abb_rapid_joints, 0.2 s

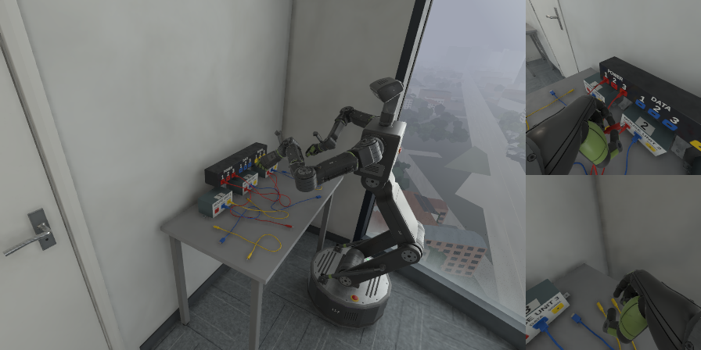R joints 92 39 -121 126 -151 96 2, 480 -191 897, 60 22 -77, 34 -94 0, 11, tips 17 29 106, 18 65 108, 7 44 74, -10 40 66, -22 39 60. L joints 62 52 -64 112 32 -86 129, 566 245 956, 48 -36 -80, -47 -88 11, 1, tips 18 -35 106, 19 -57 108, 6 -44 64, -10 -43 57, -22 -41 52. Torso joints 409. Base. Camera -102 1433 1609, 43 -78 -46, -86 -51 5
T_ROB_R: MoveAbsJ [91.9,38.8,-120.9,126.1,-150.8,96.0,2.0], vmax, fine, tool0;
T_ROB_R: g_MoveTo 10.9;
T_ROB_R: Set_thumb [17.1,28.6,106.3];
T_ROB_R: Set_index [17.8,65.1,107.7];
T_ROB_R: Set_middle [6.5,43.9,74.5];
T_ROB_R: Set_ring [-9.8,40.5,65.9];
T_ROB_R: Set_little [-21.6,39.2,59.7];
T_ROB_L: MoveAbsJ [62.1,51.5,-64.4,112.2,31.8,-86.4,129.4], vmax, fine, tool0;
T_ROB_L: g_MoveTo 1.1;
T_ROB_L: Set_thumb [18.0,-34.5,106.1];
T_ROB_L: Set_index [18.9,-56.8,107.7];
T_ROB_L: Set_middle [6.5,-44.5,64.4];
T_ROB_L: Set_ring [-10.4,-42.6,56.8];
T_ROB_L: Set_little [-22.1,-41.0,52.1];
Set_torso [408.6];
Set_base [0.0,0.0,0.0];

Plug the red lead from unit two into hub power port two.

T_ROB_R: MoveAbsJ [91.9,38.8,-121.0,126.0,-150.9,96.0,2.1], vmax, fine, tool0;
T_ROB_R: g_MoveTo 10.4;
T_ROB_R: Set_thumb [17.1,28.8,106.4];
T_ROB_R: Set_index [17.5,65.2,107.9];
T_ROB_R: Set_middle [6.5,43.9,74.6];
T_ROB_R: Set_ring [-9.8,40.5,65.5];
T_ROB_R: Set_little [-21.2,39.3,59.2];
T_ROB_L: MoveAbsJ [63.5,51.1,-64.4,106.1,32.9,-89.7,131.4], vmax, fine, tool0;
T_ROB_L: g_MoveTo 0.0;
T_ROB_L: Set_thumb [18.2,-37.7,104.9];
T_ROB_L: Set_index [19.4,-53.8,105.9];
T_ROB_L: Set_middle [6.5,-44.5,64.5];
T_ROB_L: Set_ring [-10.5,-42.7,56.4];
T_ROB_L: Set_little [-21.1,-40.3,51.6];
Set_base [0.1,0.0,0.0];
